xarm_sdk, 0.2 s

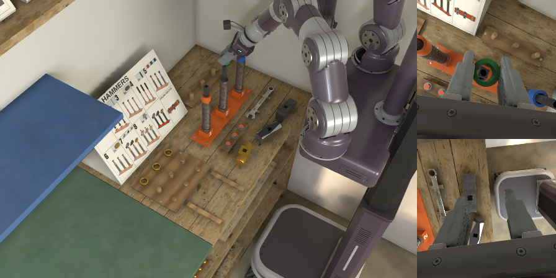R 257 -282 256, 0 -16 -99, -100 -8 1, 46. L 530 -87 308, 57 15 -81, 25 -97 0, 32. Base. Camera -85 1027 1452, 32 -53 -79, -85 -53 1
right.set_servo_cartesian([257.1, -282.2, 255.9, 179.3, -9.3, -85.3])
right.set_gripper_position(415)
left.set_servo_cartesian([530.2, -86.9, 308.5, 179.8, -36.1, 14.8])
left.set_gripper_position(290)
base.move(0.0, 0.0, 0.0)

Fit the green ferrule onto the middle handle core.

right.set_servo_cartesian([256.9, -282.2, 255.9, 179.3, -9.3, -85.3])
left.set_servo_cartesian([530.3, -86.9, 308.1, 179.8, -36.0, 14.8])
left.set_gripper_position(199)
base.move(0.0, -0.1, 0.0)
